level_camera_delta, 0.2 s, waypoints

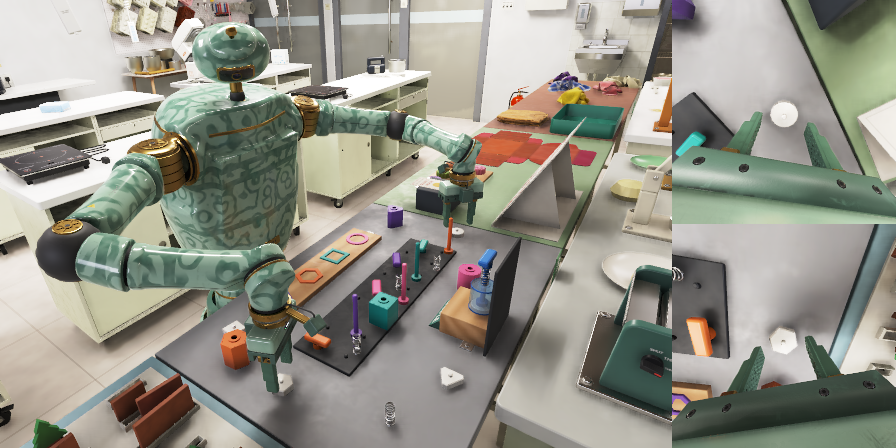R -128 573 555, 0 100 0, -25 0 -97, 57. L 322 570 1091, 0 100 0, 99 0 17, 60. Base. Camera 616, -2 46 89, 100 5 0

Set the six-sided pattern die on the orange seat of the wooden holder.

R499512501 L500500500 B500500500
